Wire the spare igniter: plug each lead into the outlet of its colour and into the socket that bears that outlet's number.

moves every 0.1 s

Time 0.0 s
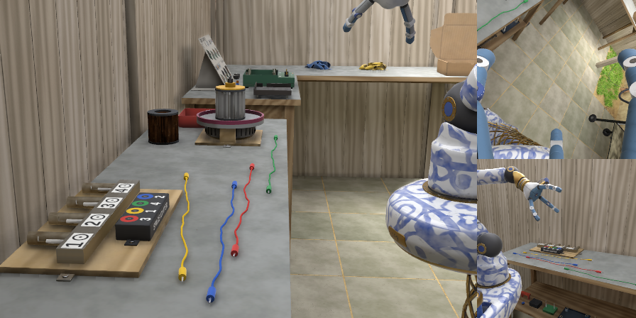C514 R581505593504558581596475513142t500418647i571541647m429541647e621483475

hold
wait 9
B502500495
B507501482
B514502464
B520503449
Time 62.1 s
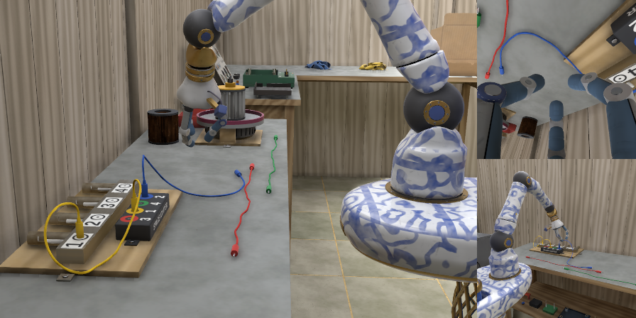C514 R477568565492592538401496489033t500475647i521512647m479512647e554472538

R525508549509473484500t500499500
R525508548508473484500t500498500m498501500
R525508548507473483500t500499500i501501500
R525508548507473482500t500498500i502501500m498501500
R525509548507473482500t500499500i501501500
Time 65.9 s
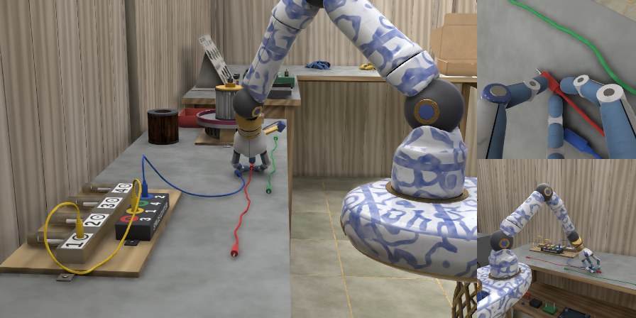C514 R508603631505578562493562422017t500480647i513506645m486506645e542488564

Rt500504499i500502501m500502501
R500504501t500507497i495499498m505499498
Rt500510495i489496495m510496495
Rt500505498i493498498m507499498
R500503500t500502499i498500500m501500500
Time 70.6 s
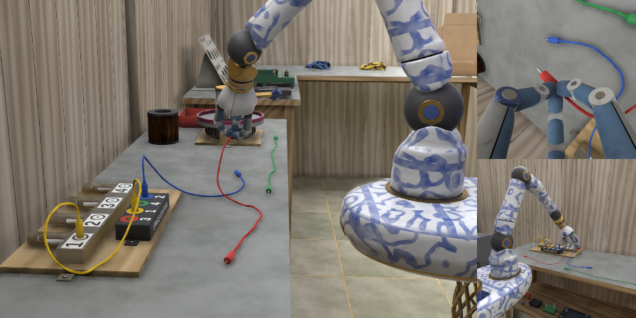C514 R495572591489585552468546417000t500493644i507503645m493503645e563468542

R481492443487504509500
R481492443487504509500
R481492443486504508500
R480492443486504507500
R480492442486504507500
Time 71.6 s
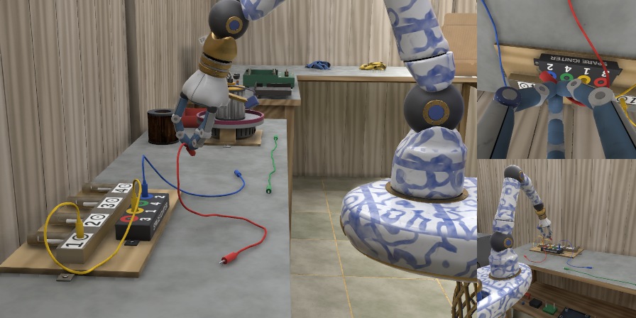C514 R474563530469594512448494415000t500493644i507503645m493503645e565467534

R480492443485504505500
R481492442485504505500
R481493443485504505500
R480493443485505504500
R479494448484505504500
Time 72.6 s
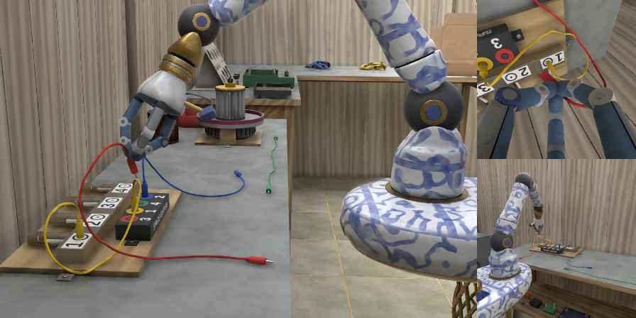C514 R452560499455583467440445442000t500493644i507503645m493503645e551474542

R487535539490502502500e482523545
R492535524495501501500e484520531
R496531513498501500500
R499525505
R500520502
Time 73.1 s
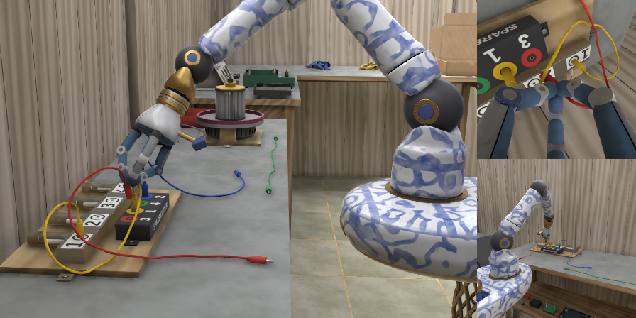C514 R448577511454579461440439449000t500493644i507503645m493503645e543484557

R500511501
hold
hold
hold
R500501500499500501500
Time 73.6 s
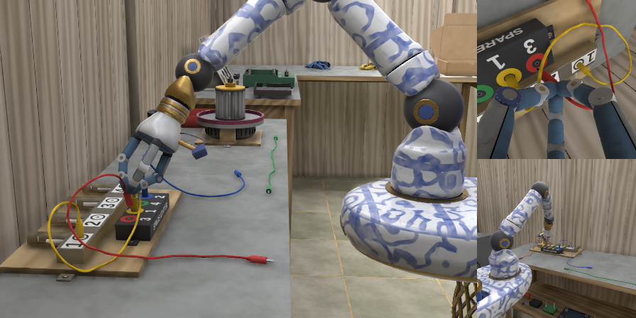C514 R448580511453579461439439449000t500493644i507503645m493503645e542485557

R500502500497500503500
R500502500497500503500
R500502500497500503500
R501503500497499503500
R501503501497500503500
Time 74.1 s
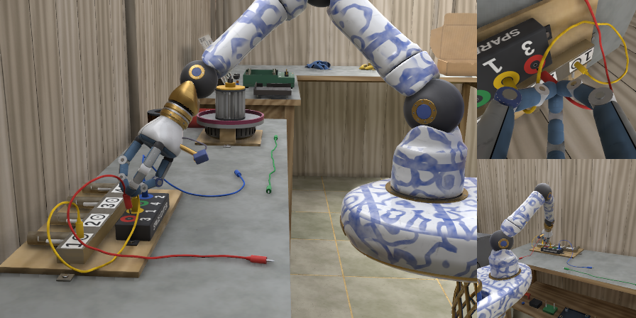C514 R448581511450575457443434452000t500493644i507503645m493503645e542488563

R500502501497500503500
R501502500497500503500
hold
hold
hold
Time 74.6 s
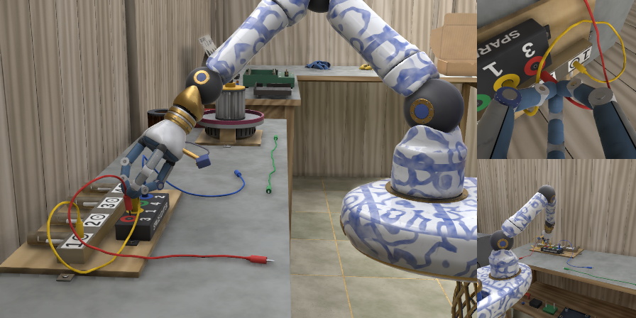C514 R448581511447571454445430454000t500493644i507503645m493503645e542490568

hold
R499502500
R498504500
R498505500
R498504500
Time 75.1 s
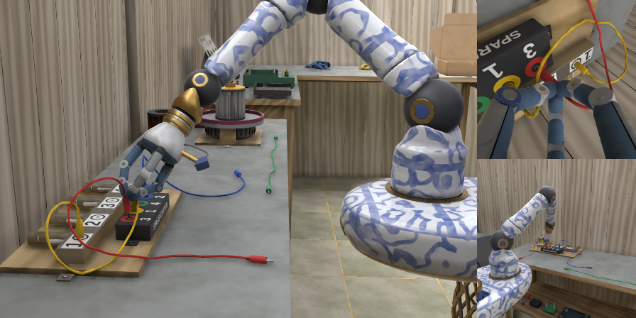C514 R448583511447572454445430454000t500493644i507503645m493503645e541491568

R499503500
R500503500
R501503500
R501504499
hold
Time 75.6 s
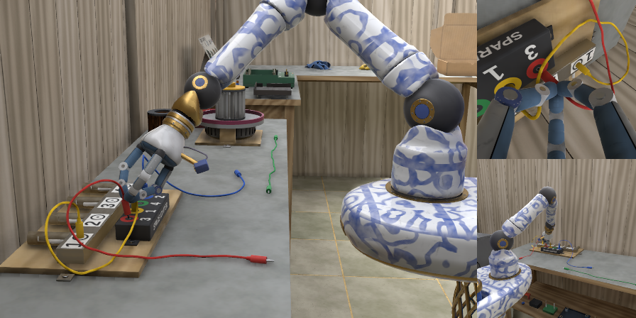C514 R448584511447571454445430454000t500494644i507504645m493504645e541492568

R500503500m510494494
Ri490494494
hold
R500503500501500499500i491494494m510494494
R501503500504500495500t500503499i492494495m509495495
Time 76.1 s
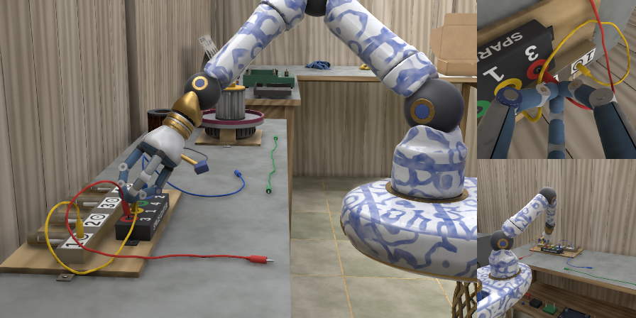C514 R448584511447571454445430454000t500495644i507505645m492504645e540492568

R501502501508500490500t500502499i492495495m508495495
R500501500511500487500i492494495m508495495
R500501500510500489500t500501500i493494496m507495496
Rt500500501i495495497m506495497
R501503502
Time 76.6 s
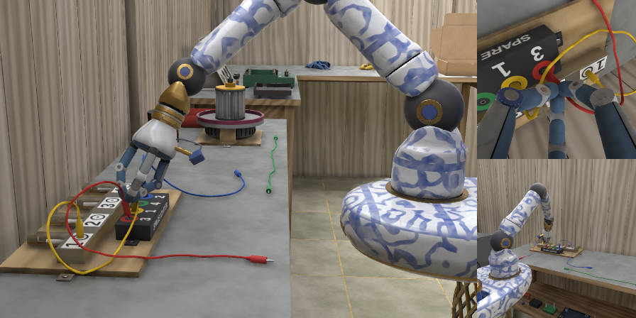C514 R448584511459584464436445446001t500494644i507506646m492506646e538486552

R500500501500500500500i494495497
Rt500501499
hold
R500501500t500502499
hold
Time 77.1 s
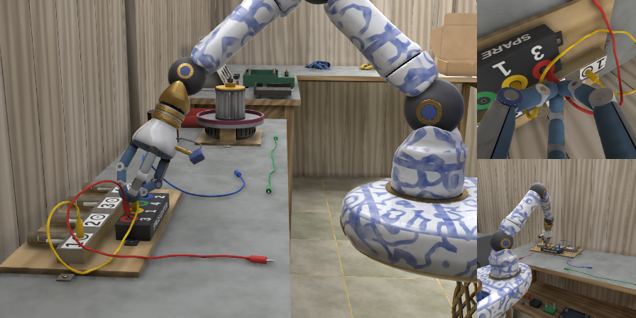C514 R448584511458584464436445446000t500494645i507505646m492504646e539486553

hold
R500502500501500498500
R501504501503500496500
R501505501506500493500
R500504500509500490500
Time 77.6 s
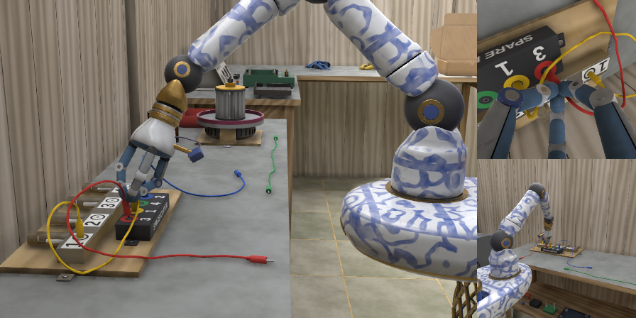C514 R448584511461586466434449445001t500494645i507506646m492506646e538486549

R500504500511500488500m507495496
R500504500511500487500
R500505501508500490500
R499504500505500495500i493495496
hold
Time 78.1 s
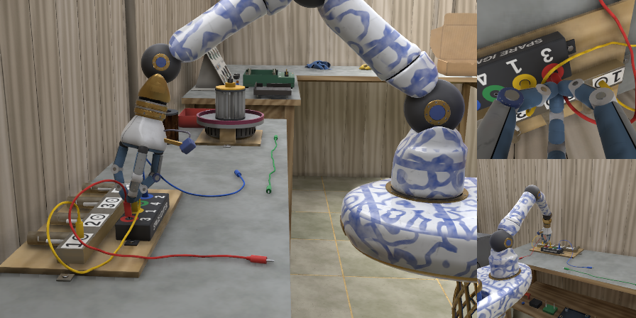C514 R448584511477595480428469438000t500494645i508505646m492505646e533487539

hold
R500506501
R500508501
R501510501
R501511501
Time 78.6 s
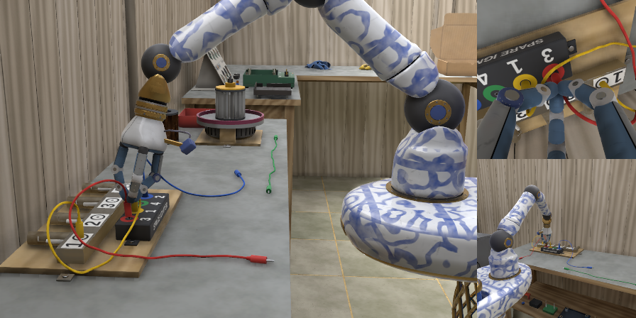C514 R449584512477595481428470438000t500494645i508505646m492505646e533487539

hold
hold
Rm507496497
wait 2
R500511500
R500512500
R500513500
R500514500
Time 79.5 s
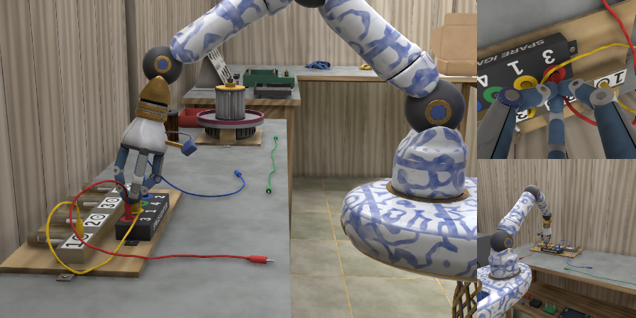C514 R449585512476595481428469438000t500494645i508505646m492505646e533488539

Rt500502499m507496496
R500511500t500503499i492495496m508496496
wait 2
R499509500500500499500t500502499i493496497m507496497
R499507500t500498500i497498499m503499499
R499505500t500492501i504502500m496503500
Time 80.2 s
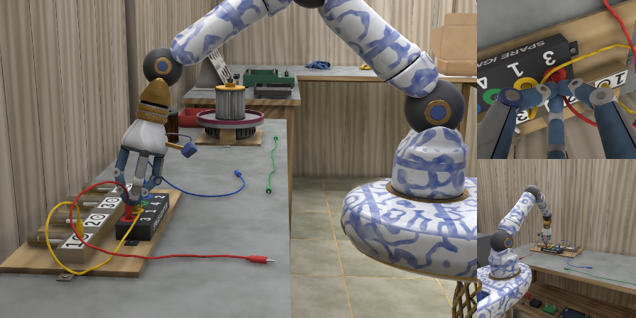C514 R449586512476595480428469438000t500493645i508504646m492504646e533488539

R499503500501500500500t500494502i503502501m497502501
R499501500t500489501i509505501m491506501
R500497500t500493501i507505502m495503501
R506489504t500489500i509506501m493504500
R513479510499501499500i503502500m498501500
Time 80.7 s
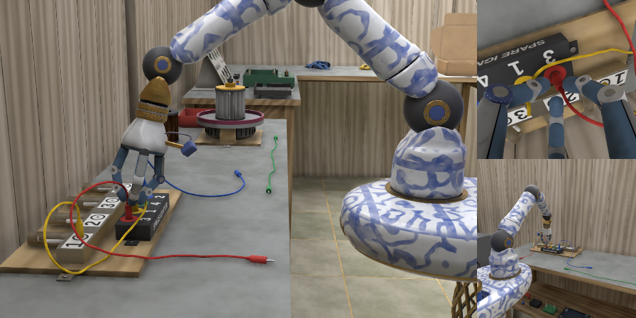C514 R449585512477595481428470438018t500483646i515509646m486508646e535486539

R520469517498504498500t500492500i503502500m497502500
R524464522496509497500t500494500m497502500
R525464525492517495500t500497500
R523469526489523492500t500502500i502501500
R523480527488526490500t500504500
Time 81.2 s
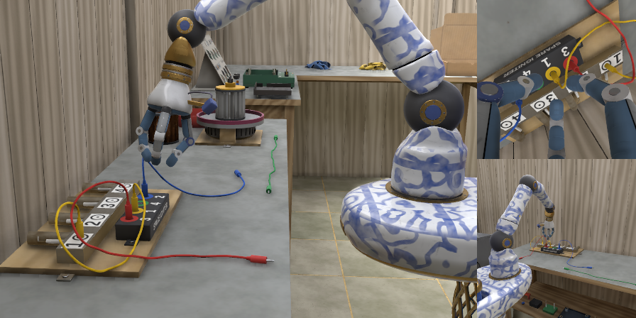C514 R461567523478595476414469459031t500474646i519511647m481511646e549475544

R525491530488527489500t500501500i500500499
R527501533488527488500t500501500i501500500m499501500
R527506534488527488500t500499500i501501500m498501500
R527508534489527487500
R528508535489527487500i502501500m498501500
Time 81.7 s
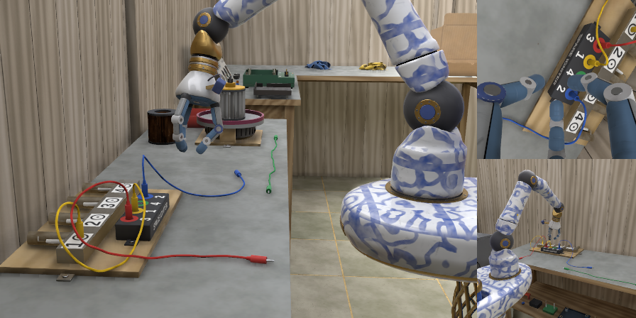C514 R475567540483592465402486511032t500476646i520512646m479512646e557472549

R528508535489526486500
R527508535490525486500t500499500i502501500
R527508534491525485500
R528509534491526484500t500498500m499501500
R528509535490525484500
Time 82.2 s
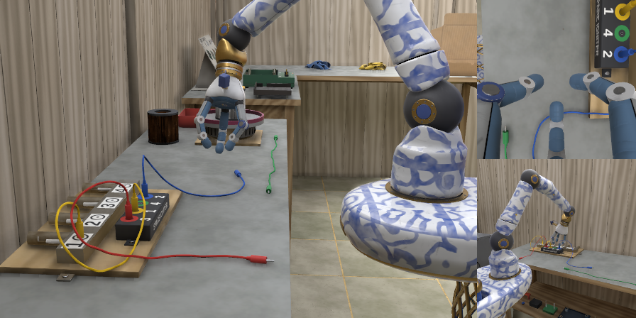C514 R490571558487589455419516556035t500474646i522513646m478513646e560473555

R527508535491524483500t500498500i501501500m498501500
R527508534491525482500
R527508534492524482500i502501500
R527508534492524482500
R527510533493523481500i501500500
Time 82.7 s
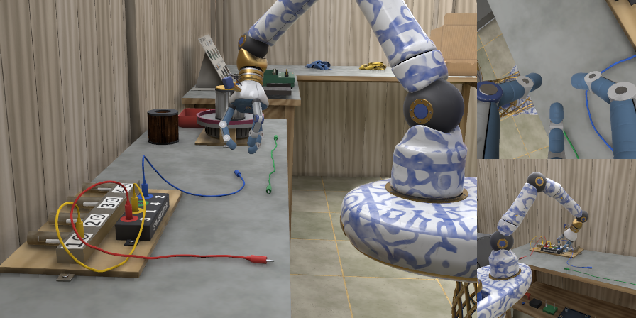C514 R504575576492583445460547578039t500472646i524514646m476514646e559477565

R525515530493523481500
R522523527493522481500
R517533522495517485500
R514541517497511490500
R509538511499505495500
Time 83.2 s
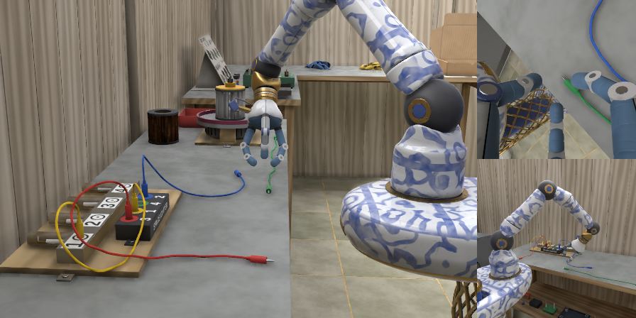C514 R515589589496579438503562579040t500472646i524514646m476514646e553487576

R505529506
R502515502
R500505500
hold
hold
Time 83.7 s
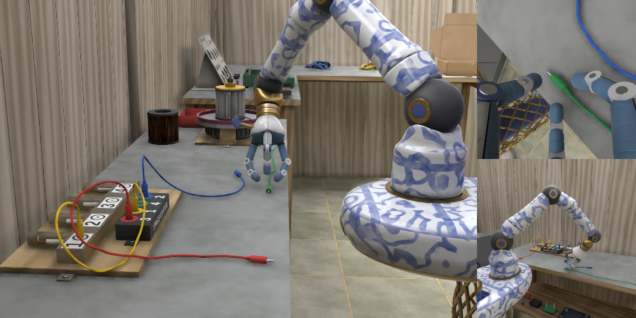C514 R516597590496579439505562579040t500472646i524514646m476514646e551492580

hold
hold
R503506499500503500500t500504500i496498500m504498500
R506512499500505500500
R505513500500504500500t500504500i496498500m504498500
R502511500t500504500i496498500m504498500
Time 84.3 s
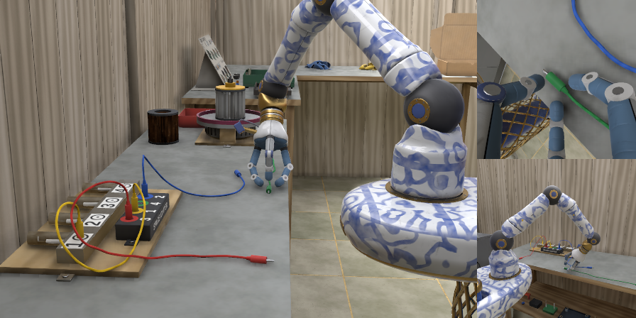C514 R518601590493579439509562578032t500476646i521512646m480512646e552493581

R500509500t500504500i496498500m504498500
R500507500t500502499i497498499m503498499
R500506500t500505498i493498497m507497497
R500504499t500507498i491498497m509498497
Rt500506498
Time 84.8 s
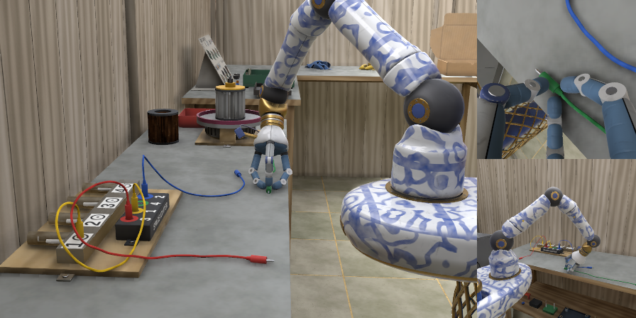C514 R518604590493579439509562578014t500483645i513505643m487505643e551494582

Rt500504499
Rt500495502i507505504m493505504
Rt500496502i506504504m494504504
Rt500501500i500501501m500501501
R500502500t500505499i497500500m503499500
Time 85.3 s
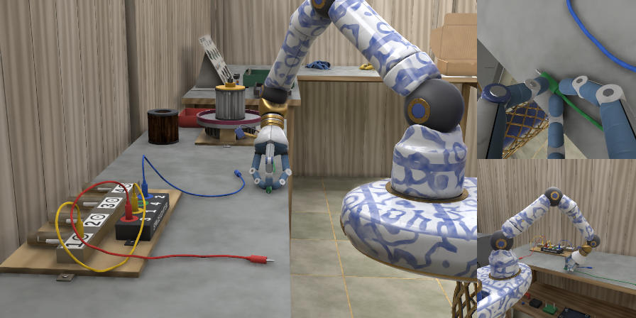C514 R518603590493579439509561578013t500482646i512505644m489505644e551494582

R500503500t500506498i496499499m504499499
R500503500t500503499i498501500m502500500
R500503500
R500504500499500500500i498501500
R500504501494500500500m502501500
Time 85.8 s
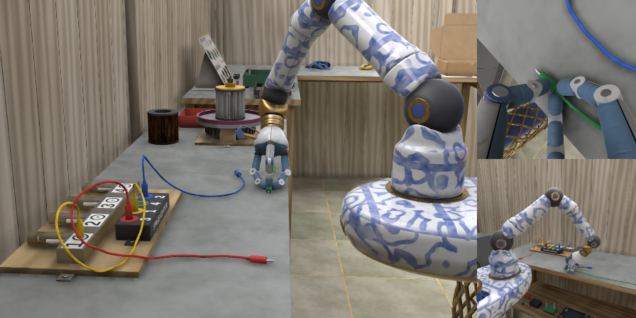C514 R518604590493578437509563577008t500484645i510503643m491503643e551495583

R500503501488500501500
R500503501484500502500
R500503501485500502500t500503499m502501500
R500502500490500501500t500503499i497501499m503501499
Rt500503499i496501499m504500499
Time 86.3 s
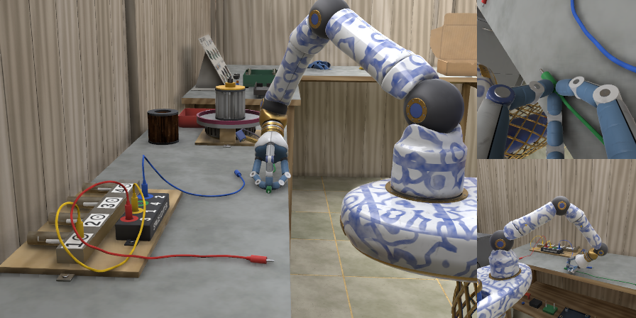C514 R518604591491562422507578562005t500487644i509503643m491503643e551505592

R500501499t500504498i495500498m505500498
Rt500504499i494499498m506499498
Rt500505498i493499497m507498497
hold
Rt500501500i496501500m504501500
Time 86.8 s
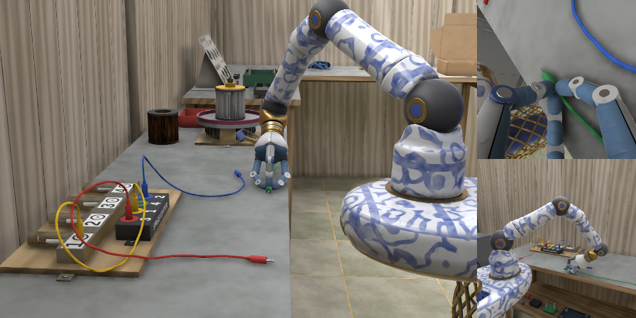C514 R518604591491562422507578562004t500489644i509502643m491502643e551506592

R500500499i498501500m502501500
R500499499i497501500m503501500
R500498499t500502500i496500499m504500499
R500496500t500503499i494499498m506499498
R500495500t500504499i493498497m507498497
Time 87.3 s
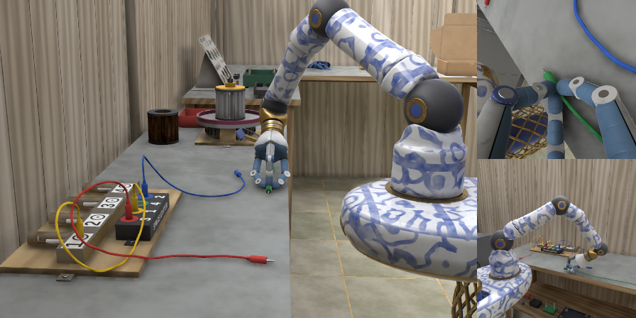C514 R518603591491562422507578562004t500490644i509503644m491503645e551505591

R500493500t500504498i491497496m509497496
R500491500t500505498i490496495m510496495
R500488500
R500488500
R500492500t500504498i490496495
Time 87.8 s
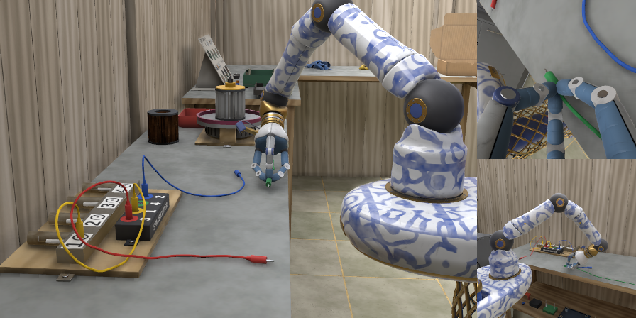C514 R518598591491562422507578562001t500492644i509503645m492503645e552502590

hold
hold
hold
R496487499502500501500
R492473497505499503500
R488458494512497507500
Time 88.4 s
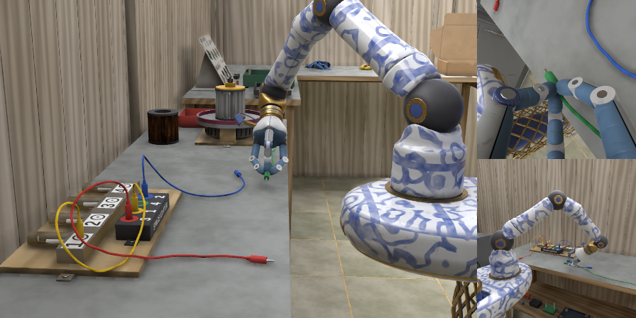C514 R516592590490565424505576564001t500492644i509503645m492503645e553497587

R483450493518496511500
R473450489523495512500
R464457486525493512500
R455465483525492511500
R451470482525492511500
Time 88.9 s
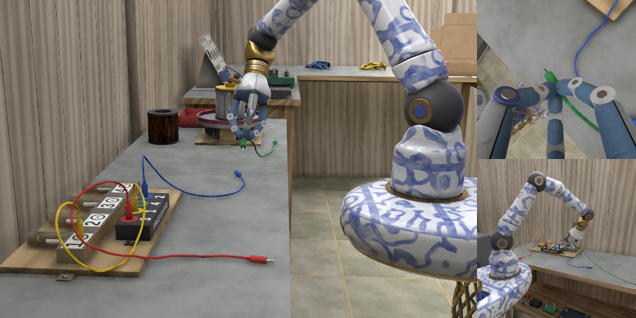C514 R500570585481587454484544588001t500492644i509503645m492503645e561475563

R449473481526492509500
R448474481527492508500
R446481480527491507500
R444490480527491506500
R443499479527491504500
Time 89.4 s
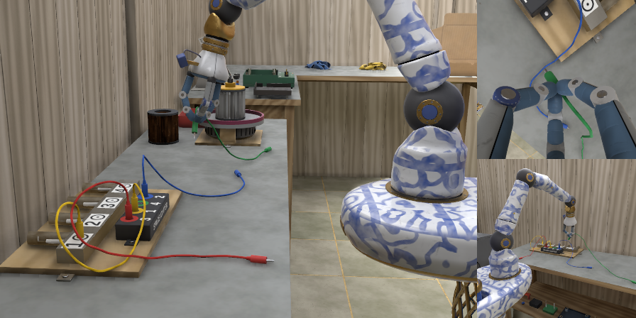C514 R472559576473596495467496594001t500492644i509503645m492503645e558471547

R443505479528491502500
R443508479528491501500
R444511480528491500500
R452522482525493499500
R462534486519495499500
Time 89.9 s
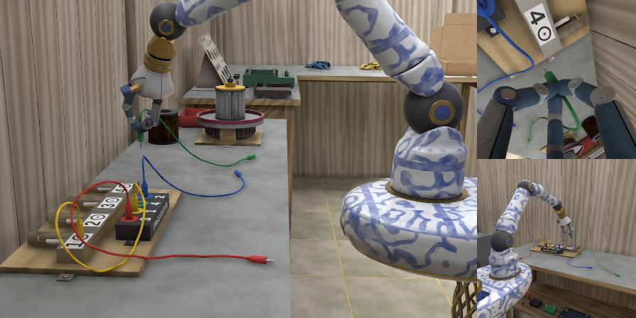C514 R444564566470589534453455576001t500492644i509503645m492503645e538482531

R475536492511497500500
R487532497505499500500
R496527500
R498522501
R500513501
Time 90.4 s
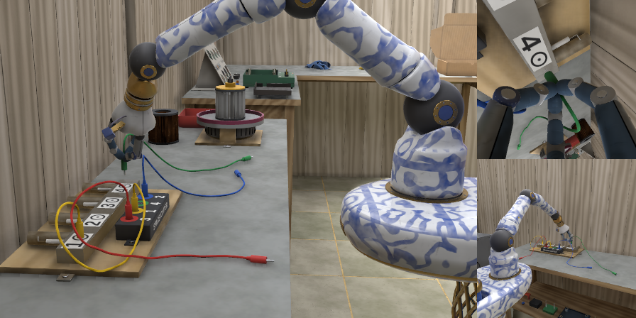C514 R436579564470585542451448570001t500492644i509503645m492503645e528493526

R501505501
hold
hold
hold
hold
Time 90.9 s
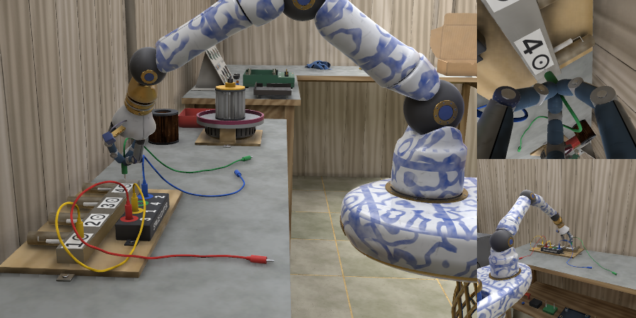C514 R436580564470585543451448570001t500492644i509503645m492503645e528493526

R500502499
R499505498
R499506497
R500506498
R500505500
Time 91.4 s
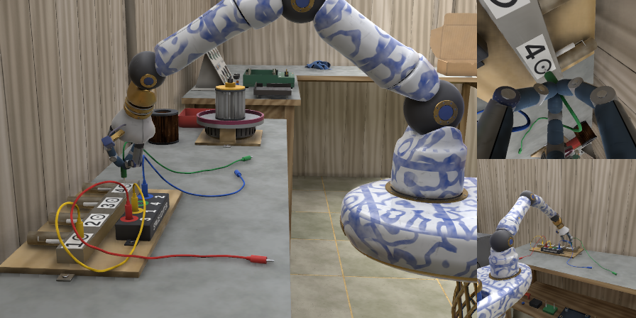C514 R436583563470585543451448570001t500492644i509503645m492503645e527494525

R500504502
R500504503
R501503502
R501503501
R500502500
